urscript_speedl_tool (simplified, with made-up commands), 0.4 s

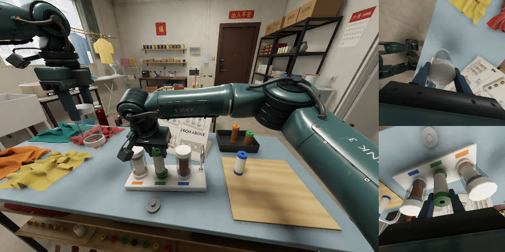R -108 285 341, 5 94 34, -99 0 14, 36. L -310 134 346, 0 100 0, -5 0 100, 55. Base. Head -5 28. Camera 432, 0 46 89, 100 0 0

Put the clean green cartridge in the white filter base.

right: speedl(in_tool([-0.025, 0.003, 0.016, -0.02, -0.01, -0.05]), a=5)
right: rq_move(255)
left: speedl(in_tool([0.000, 0.000, 0.000, 0.00, 0.00, 0.00]), a=5)
left: rq_move(151)
set_base([0.000, 0.000, 0.000])
set_head([0.00, 0.00])
